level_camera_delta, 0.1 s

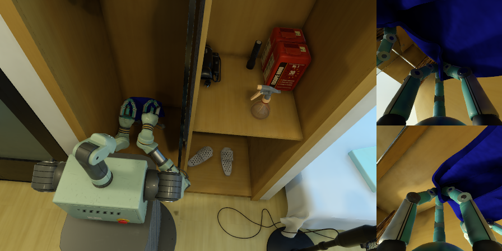R -127 1091 864, 9 -7 99, -90 42 11, 4, tips 0 -9 147, 10 7 149, -7 5 147. L -255 1096 874, 19 -67 71, -24 67 70, 0, tips 0 9 148, 3 -6 147, -7 -3 148. Camera 2003, 5 83 55, 100 -6 0

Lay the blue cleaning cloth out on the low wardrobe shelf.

R500500500500500500496t500509495i485491491m511493493 L500500500500500500546t500468477i467524464m537521464
